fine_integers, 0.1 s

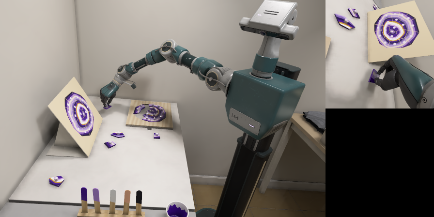R 334 -737 875, 11 -29 -95, 93 37 0, 1, tips 15 35 124, 16 58 125, 6 44 67, -10 41 59, -21 40 53. Base. Camera 805 391 1512, -55 -69 -47, -81 58 10
33352,-73712,87492,16128,23761,-2563,62,1491,3520,12400,1639,5764,12502,631,4401,6653,-965,4053,5884,-2121,3993,5334,0,0,0

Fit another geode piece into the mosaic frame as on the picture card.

32016,-72666,87876,13274,25316,-2102,0,1597,4681,12036,1794,4711,12116,631,4400,6353,-971,4146,5737,-2121,4093,5134,-6,-9,0
